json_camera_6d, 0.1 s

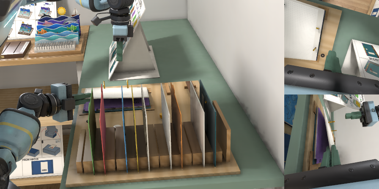R -171 9 1506, 76 -15 63, -1 -97 -22, 2. L -79 -129 1651, -4 93 37, -6 -38 92, 0. Base. Camera 628, -5 -92 -38
{"right": {"position": [-0.171, 0.009, 1.506], "rotation": [-0.650, -0.163, 0.742, -0.012, -0.974, -0.224], "gripper": 0.002}, "left": {"position": [-0.079, -0.129, 1.651], "rotation": [-0.997, -0.012, -0.070, -0.060, -0.377, 0.924], "gripper": 0.000}, "base": [0.000, 0.000, 0.000]}

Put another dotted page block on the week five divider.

{"right": {"position": [-0.171, 0.009, 1.505], "rotation": [-0.649, -0.163, 0.743, -0.013, -0.974, -0.225], "gripper": 0.034}, "left": {"position": [-0.079, -0.129, 1.651], "rotation": [-0.998, -0.010, -0.069, -0.060, -0.377, 0.924], "gripper": 0.000}, "base": [0.000, 0.000, 0.000]}
